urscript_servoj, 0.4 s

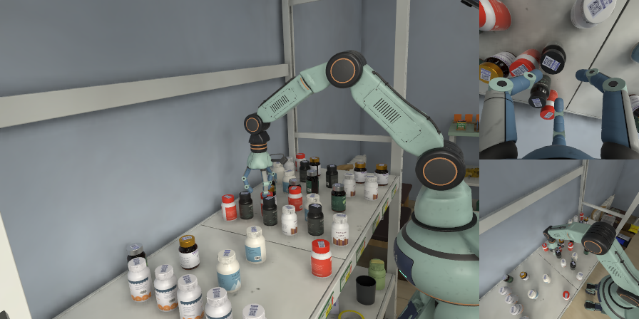R joints 24 30 88 3 55 -75, 498 -223 141, 2 -1 -100, 65 76 1, 60, tips 0 -38 146, 33 19 147, -33 19 146. Torso joints 291. Base. Camera 429 973 601, 11 -96 -27, -99 -9 -8
servoj([0.4183, 0.5285, 1.5330, 0.0595, 0.9514, -1.3141])
rq_move(147)
set_thumb([0.000, -0.038, 0.146])
set_index([0.033, 0.019, 0.147])
set_middle([-0.033, 0.019, 0.146])
set_torso([0.291])
set_base([0.000, 0.000, 0.0000])

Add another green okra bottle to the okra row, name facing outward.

servoj([0.3247, 0.6735, 1.2285, 0.0503, 1.0268, -1.2092])
rq_move(145)
set_thumb([0.000, -0.039, 0.146])
set_index([0.034, 0.020, 0.147])
set_middle([-0.034, 0.018, 0.146])
